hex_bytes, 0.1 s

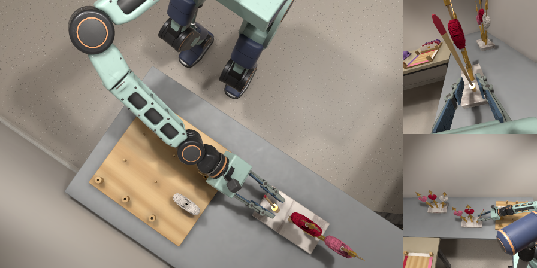R 186 1290 -31, 75 44 -49, -55 0 -84, 36. Base. Camera 2158, 0 99 12, 100 0 0

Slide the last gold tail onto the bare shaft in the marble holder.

7FE7FD7C4800800800BD3800800800
